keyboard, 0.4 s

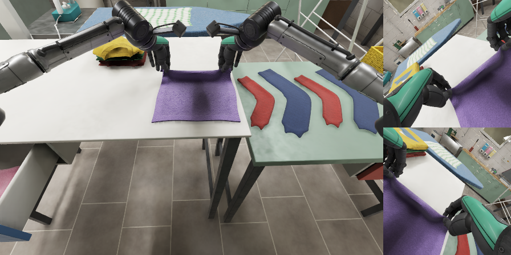R 108 341 544, -8 100 4, -14 -5 99, 0, tips 16 46 120, 21 61 125, 5 58 124, -13 53 122, -28 55 109. L -87 340 543, 8 100 5, -14 6 -99, 0, tips 19 -47 121, 19 -60 126, 4 -53 123, -13 -52 122, -27 -54 109. Base. Head 0 42. Camera 1284, 0 76 65, 100 0 0

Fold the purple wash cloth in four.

R> r23 s18 i6 j1 L> r24 s18 i6 l1 thumb 0 -1 -1 index 0 1 0 ring 0 1 0 little 0 1 0
